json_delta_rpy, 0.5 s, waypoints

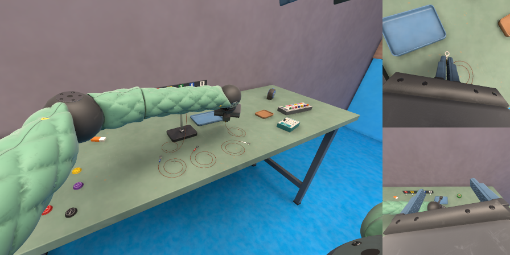R 495 -540 1377, 98 -6 -21, 0 -97 26, 110. L 737 -545 906, 48 -37 -80, -62 -79 0, 5. Camera 139 -50 1320, 76 -39 -52, -46 -89 0

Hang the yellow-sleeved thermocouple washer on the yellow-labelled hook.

{"right": {"position": {"x": 0.6, "y": -0.3, "z": -0.4}}, "left": {"position": {"x": -23.7, "y": 158.2, "z": 88.0}, "rotation": {"roll": -11.7, "pitch": -16.1, "yaw": 18.3}, "grip": 0.00}}
